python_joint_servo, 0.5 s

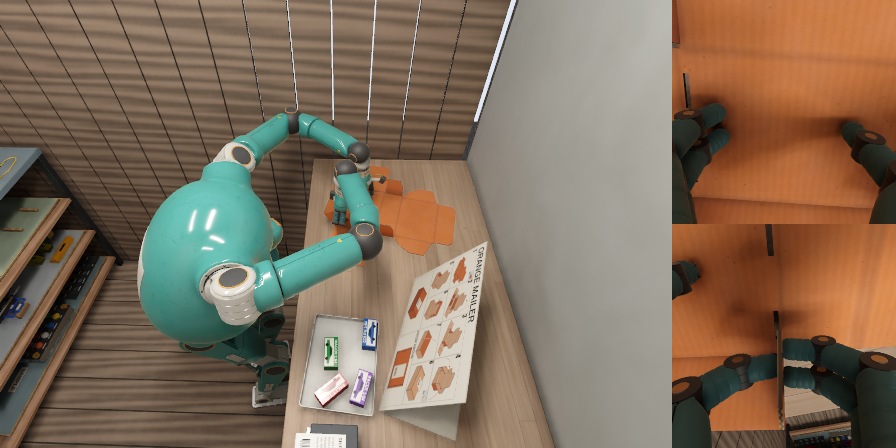R joints 113 12 -79 80 -88 82 29, 388 167 42, -5 5 -100, -46 -89 -2, 0, tips 0 -10 128, 12 5 131, -12 5 130. L joints 74 72 -53 109 -102 83 -62, 502 257 20, 14 -4 -99, -44 -90 -2, 94, tips 0 57 146, 12 -55 146, -12 -54 147. Torso joints 421. Base. Camera 203 -694 1030, 12 65 -75, 98 -20 -1
right.servo_j([1.967, 0.207, -1.376, 1.402, -1.528, 1.436, 0.503])
right.gripper.move(0.000)
right.move_thumb(0.000, -0.010, 0.128)
right.move_index(0.012, 0.005, 0.131)
right.move_middle(-0.012, 0.005, 0.130)
left.servo_j([1.297, 1.259, -0.922, 1.911, -1.781, 1.441, -1.087])
left.gripper.move(0.094)
left.move_thumb(0.000, 0.057, 0.146)
left.move_index(0.012, -0.055, 0.146)
left.move_middle(-0.012, -0.054, 0.147)
torso.move(0.421)
base.move(0.000, 0.000, 0.000)

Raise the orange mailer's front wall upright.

right.servo_j([1.968, 0.179, -1.456, 1.378, -1.623, 1.423, 0.526])
right.move_thumb(0.000, -0.001, 0.123)
right.move_index(0.012, -0.005, 0.125)
right.move_middle(-0.012, -0.004, 0.125)
left.servo_j([1.276, 1.259, -0.926, 1.895, -1.774, 1.417, -1.111])
left.gripper.move(0.097)
left.move_thumb(0.000, 0.058, 0.145)
left.move_middle(-0.012, -0.060, 0.147)
torso.move(0.420)
